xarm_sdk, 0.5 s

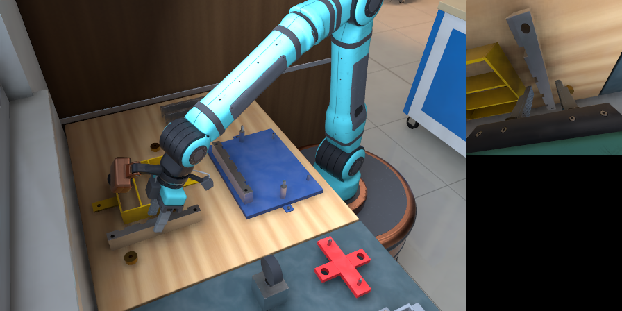R 775 -83 49, 38 -14 -91, 36 93 0, 45. Camera 1054 467 765, -53 -54 -66, -71 70 0
arm.set_servo_cartesian([774.6, -82.7, 49.2, 179.8, 23.9, 158.7])
arm.set_gripper_position(348)

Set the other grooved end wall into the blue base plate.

arm.set_servo_cartesian([778.8, -84.6, 24.9, 179.8, 24.0, 158.7])
